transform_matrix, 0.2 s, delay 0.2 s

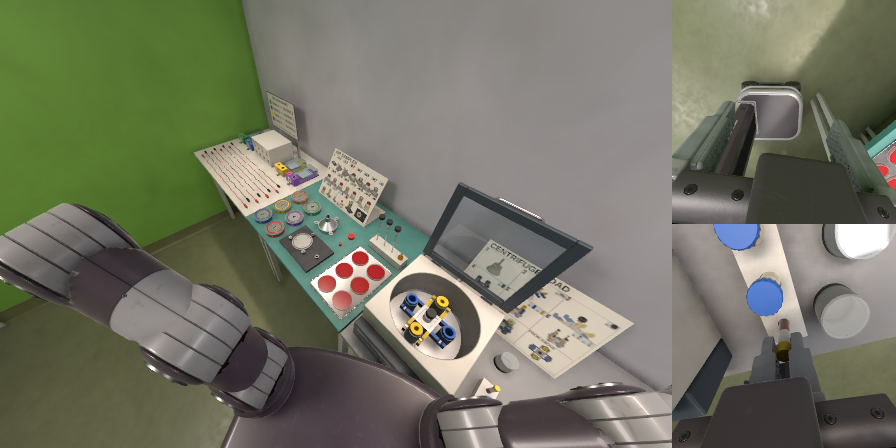R 116 -351 880, 0 1 -100, -64 -76 0, 15. L 101 484 1067, 0 1 -100, 98 -18 0, 94. Base. Camera 17 20 1728, 66 18 -73, 26 -97 0
right matrix: 0.765 -0.644 -0.005 0.116 -0.644 -0.765 0.006 -0.351 -0.007 -0.002 -1.000 0.880; gripper: 0.015
left matrix: 0.177 0.984 0.001 0.101 0.984 -0.177 0.011 0.484 0.011 -0.001 -1.000 1.067; gripper: 0.094
base: 0.000 0.000 0.000

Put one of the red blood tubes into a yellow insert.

right matrix: 0.771 -0.637 -0.004 0.128 -0.637 -0.771 0.006 -0.349 -0.007 -0.002 -1.000 0.948; gripper: 0.011
left matrix: 0.177 0.984 0.001 0.101 0.984 -0.177 0.010 0.484 0.010 -0.001 -1.000 1.067
